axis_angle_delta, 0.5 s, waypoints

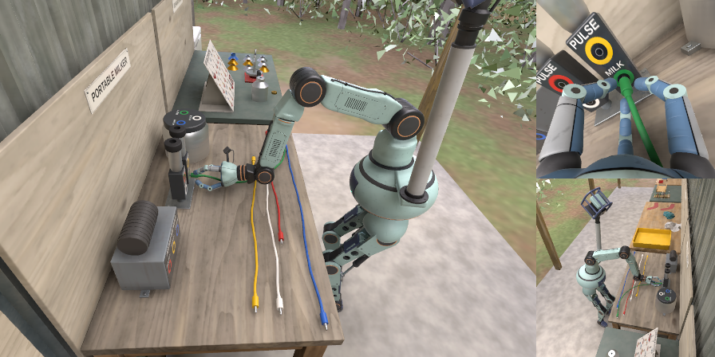R 667 214 877, 97 21 -14, -4 -43 -90, 30, tips 0 -23 146, 20 11 146, -20 11 146. Base. Camera 291 1057 1607, 10 -77 -63, -98 -20 8

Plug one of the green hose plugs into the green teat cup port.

position: 0.1 -0.1 -0.1; rotation: 0.02 -1.00 0.09 0.1; gripper: 1.7; thumb: 0.0 0.7 0.0; index: -0.5 -0.3 0.0; middle: 0.7 -0.3 0.0
base: 0.0 0.0 0.0
